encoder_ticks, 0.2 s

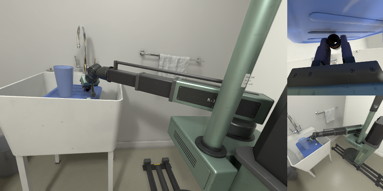R joints -56 144 146 -21 -51 -149, 543 638 282, 58 37 -73, -53 85 0, 25. Torso joints 496. Base. Camera -311 470 563, 91 -23 -34, -20 -97 13
1412,144,146,1812,1466,354,25,496,0,0,2048

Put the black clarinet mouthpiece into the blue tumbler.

1409,143,144,1804,1469,358,21,495,0,0,2048
